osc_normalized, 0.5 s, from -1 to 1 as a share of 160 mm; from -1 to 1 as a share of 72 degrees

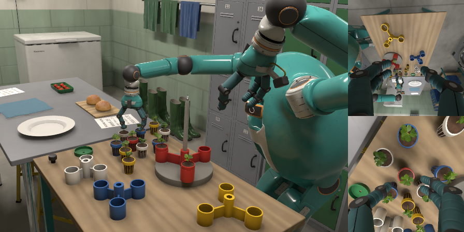R 614 -190 115, -1 1 -100, -96 28 1, 60, tips 0 -39 145, 12 38 147, -12 38 147. L 377 465 442, 18 -40 -90, 91 42 0, 61, tips 0 40 146, 12 -38 147, -12 -39 147. Base. Camera 616 1172 675, -13 -93 -35, -99 12 3

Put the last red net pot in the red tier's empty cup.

[0.003, 0.003, -0.318, -0.003, -0.001, 0.000, 0.10, 0.000, -0.008, 0.000, 0.000, -0.006, 0.000, 0.000, 0.004, -0.006, 0.000, 0.000, 0.000, 0.000, 0.000, 0.000, 0.02, 0.000, 0.000, 0.000, 0.000, 0.000, 0.000, 0.000, 0.000, 0.000, 0.000, 0.000, 0.000]
